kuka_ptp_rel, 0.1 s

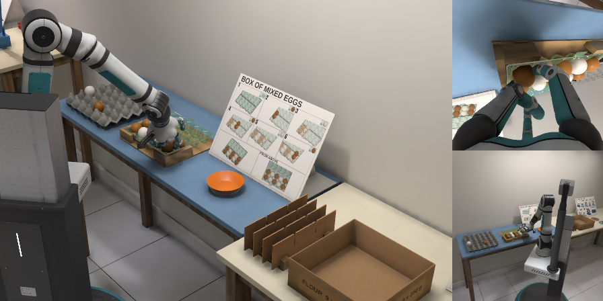R joints 62 2 135 51 39 -103, 363 -314 64, 54 1 -84, 84 3 54, 104, tips 0 28 100, 26 -9 151, 45 61 146, -45 61 146, -26 -8 151. Torso joints 506. Base. Camera -1527 -776 1137, 86 12 -50, 14 -99 0

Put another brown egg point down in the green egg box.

PTP_REL {A1 -0.11, A2 0.02, A3 0.04, A4 0.08, A5 -0.10, A6 0.01}
GRIP(103.4)
